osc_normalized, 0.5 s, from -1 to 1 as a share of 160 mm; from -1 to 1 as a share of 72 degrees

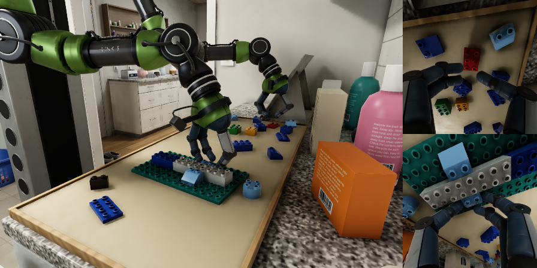R 587 -51 41, -4 20 -98, -93 35 11, 24, tips 0 -21 144, 12 28 147, -12 13 144. L 613 378 50, 0 0 -100, 98 -21 0, 20, tips 0 19 129, 12 -18 130, -12 -18 131. Base. Camera 793 -477 251, -46 84 -30, 88 48 0

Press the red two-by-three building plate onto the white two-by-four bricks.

[-0.048, -0.104, 0.189, -0.007, 0.024, -0.171, 0.30, 0.000, -0.053, 0.011, 0.000, 0.000, 0.000, 0.000, 0.087, 0.018, 0.003, 0.000, -0.029, 0.000, 0.000, 0.000, 0.68, 0.000, 0.000, 0.000, 0.000, 0.000, 0.000, 0.000, 0.000, 0.000, 0.000, 0.000, 0.000]
